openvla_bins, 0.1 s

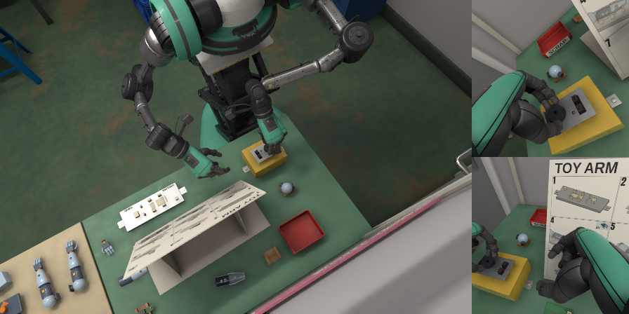R -42 16 999, 61 1 79, 48 79 -38, 26, tips 15 18 124, 15 75 125, 6 43 74, -10 40 66, -21 39 60. L 112 -37 1069, 7 40 91, -51 -77 38, 25, tips 14 -24 124, 25 -65 126, 6 -64 126, -10 -40 58, -22 -40 53. Base. Camera 1070, -6 -40 -91

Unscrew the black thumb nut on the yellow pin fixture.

128 128 128 128 128 128 68 128 128 128 128 128 128 128 128 128 128 128 128 128 128 128 128 128 128 130 146 165 88 128 128 128 128 124 127 128 123 127 128 128 130 128 128 130 128 128 128
